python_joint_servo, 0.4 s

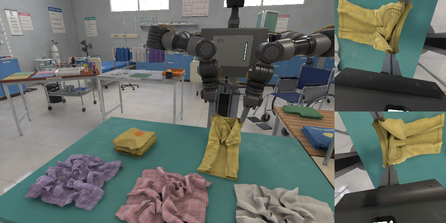R joints 97 16 -102 104 -69 7 94, 477 -60 947, -5 17 -98, 100 -8 -6, 2. L joints 94 17 -100 102 -71 6 81, 487 70 940, -5 -17 -98, -100 8 4, 2. Torso joints 751. Base. Camera 1306 -47 1277, -89 -25 -37, -27 96 0
right.servo_j([1.685, 0.278, -1.777, 1.822, -1.204, 0.114, 1.636])
right.gripper.move(0.002)
left.servo_j([1.645, 0.302, -1.747, 1.783, -1.235, 0.102, 1.410])
left.gripper.move(0.002)
torso.move(0.751)
base.move(0.000, 0.000, 0.000)

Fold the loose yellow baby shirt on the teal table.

right.servo_j([1.689, 0.287, -1.770, 1.922, -1.197, 0.078, 1.721])
right.gripper.move(0.000)
left.servo_j([1.684, 0.314, -1.798, 1.899, -1.178, 0.078, 1.504])
left.gripper.move(0.000)
